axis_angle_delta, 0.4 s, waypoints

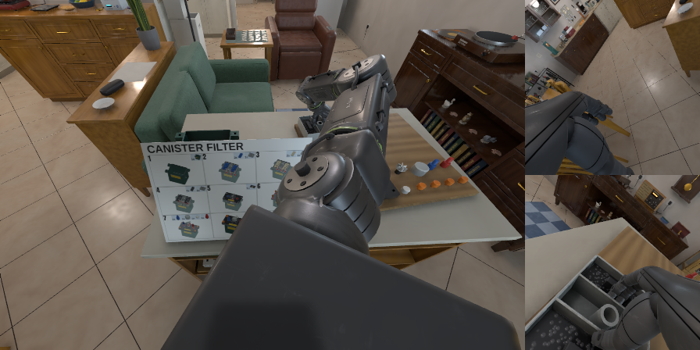R 179 -803 886, 6 -8 -99, -78 -62 0, 40, tips 13 14 105, 19 66 105, 5 66 105, -8 34 52, -17 33 47. L 515 241 1244, 0 0 -100, -100 0 0, 81, tips 13 10 103, 18 -89 104, 3 -90 105, -11 -90 102, -24 -88 86. Base. Head -63 52. Camera 87 -70 1404, 28 -55 -79, -89 -45 0

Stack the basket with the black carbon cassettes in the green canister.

right position: 0.6 0.9 5.9; rotation: 0.03 -0.03 1.00 11.0; gripper: 2.6; thumb: 0.4 3.9 -1.5; index: -0.2 -2.2 -0.5; middle: -0.1 -2.1 -0.7; ring: 0.0 0.0 -0.3; little: 0.0 0.0 -0.3
left position: -0.1 0.1 0.0; rotation: -0.80 -0.60 0.00 0.1
base: 0.0 0.0 0.0
head: 0.1 0.0
